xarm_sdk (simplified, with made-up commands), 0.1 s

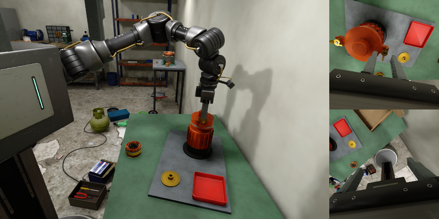R 452 -64 1354, 0 0 -100, 0 -100 0, 110. L 557 449 1031, 0 0 -100, 19 -98 0, 34. Base. Camera 647 -216 1372, -33 83 -45, 92 39 4
right.set_servo_cartesian([451.9, -63.8, 1354.1, 180.0, 0.0, 0.0])
right.set_gripper_position(850)
left.set_servo_cartesian([556.6, 448.8, 1030.8, 180.0, -0.2, 11.0])
left.set_gripper_position(263)
base.move(0.0, 0.0, 0.0)

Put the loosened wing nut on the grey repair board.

right.set_servo_cartesian([452.4, -64.1, 1354.0, 180.0, 0.0, 0.0])
left.set_servo_cartesian([556.6, 448.2, 1028.1, 180.0, -0.2, 11.0])
